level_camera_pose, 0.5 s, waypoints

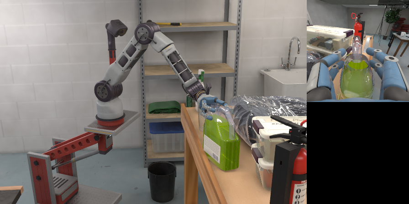R 269 483 1305, 28 16 -95, -95 -8 -30, 49, tips 18 -37 147, 18 28 147, -18 36 148, -18 -44 148. Base. Camera 702, -1 31 95, 100 2 0
R567621576528516405405492470049t500500500i500500500m500500500r500500500 B500500500

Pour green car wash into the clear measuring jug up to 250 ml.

R567623576528517405405492471120t500468499i500539499m500532498r500477499
